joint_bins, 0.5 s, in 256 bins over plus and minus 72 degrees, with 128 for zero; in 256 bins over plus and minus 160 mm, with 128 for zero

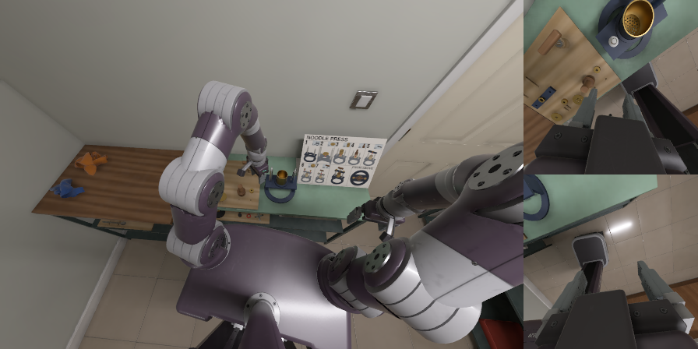R joints 28 -3 25 135 0 24 -28, 257 -293 332, 0 0 -100, 0 -100 0, 94. L joints -10 26 28 105 2 22 -33, 404 127 241, -1 -1 -100, -66 -75 1, 48. Torso joints 871. Camera 8 15 932, 51 12 -85, 23 -97 0

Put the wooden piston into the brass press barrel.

128 127 131 127 128 128 128 255 151 151 130 120 128 111 105 131 129
